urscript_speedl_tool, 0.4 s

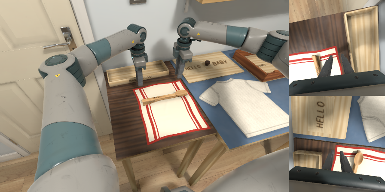R 182 539 666, 0 100 0, 23 0 -97, 26. L -38 539 614, 1 100 0, -23 1 97, 35. Base. Camera 598, -1 73 68, 100 2 0

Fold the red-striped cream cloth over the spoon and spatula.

speedl(in_tool([-0.004, -0.008, 0.085, -0.01, 0.00, 0.00]), a=5) # right
rq_move(204) # right
speedl(in_tool([0.001, -0.001, 0.086, -0.02, 0.02, -0.02]), a=5) # left
rq_move(204) # left
set_base([0.000, 0.000, 0.000])
